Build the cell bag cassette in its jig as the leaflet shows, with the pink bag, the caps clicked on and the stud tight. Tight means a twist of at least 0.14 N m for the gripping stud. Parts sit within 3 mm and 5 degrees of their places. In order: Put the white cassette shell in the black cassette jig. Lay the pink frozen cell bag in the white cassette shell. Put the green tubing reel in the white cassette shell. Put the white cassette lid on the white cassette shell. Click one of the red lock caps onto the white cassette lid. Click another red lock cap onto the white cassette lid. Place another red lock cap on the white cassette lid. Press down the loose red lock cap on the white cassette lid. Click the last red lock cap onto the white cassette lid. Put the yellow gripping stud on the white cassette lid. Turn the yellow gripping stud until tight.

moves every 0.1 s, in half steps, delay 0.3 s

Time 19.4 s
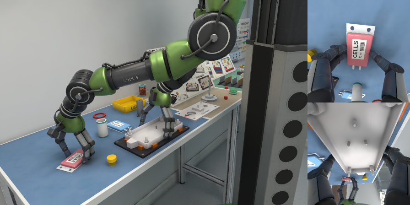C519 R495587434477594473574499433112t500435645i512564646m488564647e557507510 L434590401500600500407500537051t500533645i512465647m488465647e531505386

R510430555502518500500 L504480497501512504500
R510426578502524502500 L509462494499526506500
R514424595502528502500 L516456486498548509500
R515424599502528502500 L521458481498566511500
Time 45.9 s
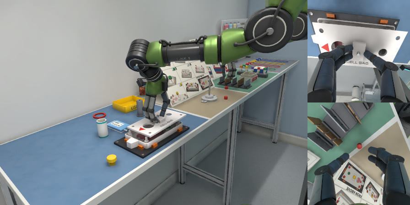C519 R601575568500600499521499402043t500469645i512530646m488529646e639506473 L498575435499600500567501574024t500520644i512479646m488479646e568503395

R502552500i500496500 L500526498
R502534498t500505499m500496500 L502516498
Rt500501500m500499500
Rt500505499i500497500m500497500
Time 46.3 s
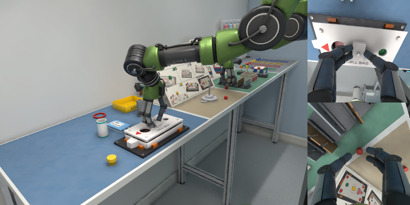C519 R600586568501600495521495402032t500475645i512525646m488524646e637507476 L496580435498600498567503574024t500520644i512479646m488479646e565502396

Rt500499501i500500501m500500501
Rm500501500
Rm500501500
Rt500508500i500492500m500491500 Lt500489496i500509497m500509497
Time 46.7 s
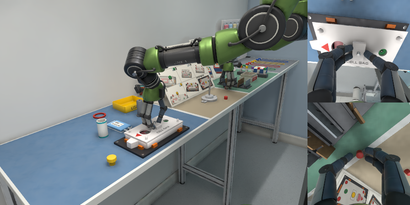C519 R601589568501600495521495402026t500479645i512522646m488522646e637507478 L496581435498600498567503574024t500520644i512479646m488479646e564502397

Rt500502500i500498500m500499500 L502500500t500499500i500501500m500501500
Rt500507498i500495498m500495499 L502498500t500502500i500499500m500499500
Rt500506500i500494500m500495500 Lt500503500i500497500m500497500
Rt500505500i500495500m500495500 Lt500504500i500497500m500497500
Rt500503501 Li500497500m500497500
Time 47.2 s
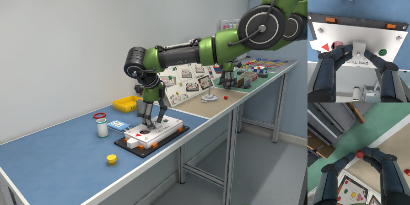C519 R601589568501600495521495402020t500482646i512519647m488518647e637507478 L496581435498600498567503574026t500521644i512478646m488478646e564502397

Ri500495500m500495500 L504488497
Rt500505498i500496499m500496499 L504472497
Rt500510495i500493497m500493497 L506456489501496504500t500501500i500499500m500499500
Rt500514493i500491496m500491496 L512446469502492508500t500502501
